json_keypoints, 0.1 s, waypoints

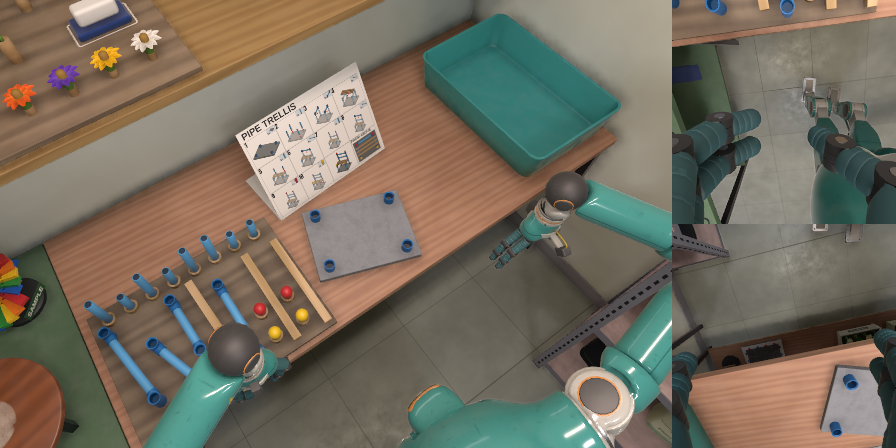R 373 -342 1099, 0 0 -100, 0 100 0, 126, tips 0 -75 146, 12 74 147, -12 74 147. L 321 297 1191, 0 1 -100, 0 -100 -1, 34, tips 0 26 145, 12 -25 146, -12 -25 146. Base. Camera 99 220 2093, 45 -18 -88, -41 -91 -3
{"right": {"points": [372.7, -342.7, 1219.2, 373.3, -415.2, 1098.9, 373.0, -269.1, 1099.5], "thumb": [0.0, -74.9, 145.6], "index": [11.5, 73.6, 146.7], "middle": [-11.5, 73.6, 146.7]}, "left": {"points": [321.0, 296.1, 1310.7, 321.4, 269.8, 1190.5, 321.4, 324.1, 1190.9], "thumb": [0.0, 26.5, 145.2], "index": [11.5, -25.0, 146.2], "middle": [-11.5, -25.0, 146.2]}, "base": [0.0, 0.0, 0.000]}

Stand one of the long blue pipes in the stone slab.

{"right": {"points": [374.3, -341.5, 1219.3, 375.2, -414.6, 1099.3, 375.1, -268.5, 1099.2]}, "left": {"points": [322.7, 296.9, 1310.8, 322.8, 270.2, 1190.6, 322.8, 325.3, 1190.9], "thumb": [0.0, 26.9, 145.3], "index": [11.5, -25.9, 146.2], "middle": [-11.5, -25.9, 146.2]}, "base": [22.9, 2.4, -0.026]}
